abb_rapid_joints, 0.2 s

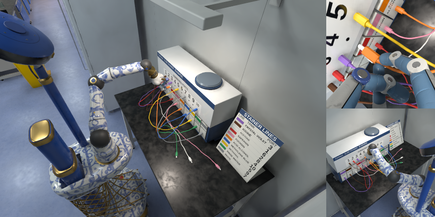R joints -78 56 -98 90 -118 -67 -15, 593 188 1070, 49 -6 -87, -87 3 -50, 15, tips 0 28 102, 9 2 144, -8 2 145. Torso joints 481. Base. Camera 114 -739 1892, 31 64 -70, 88 -47 -3
MoveAbsJ [-77.7,56.5,-97.9,90.0,-118.3,-67.3,-14.8], vmax, fine, tool0;
g_MoveTo 14.6;
Set_thumb [0.0,28.3,101.8];
Set_index [8.9,1.6,144.4];
Set_middle [-8.4,1.5,144.7];
Set_torso [481.2];
Set_base [0.0,0.0,0.0];

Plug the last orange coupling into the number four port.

MoveAbsJ [-74.4,56.2,-93.8,87.7,-115.1,-65.4,-17.2], vmax, fine, tool0;
g_MoveTo 0.0;
Set_index [-5.6,-0.5,137.5];
Set_middle [6.1,0.3,137.6];
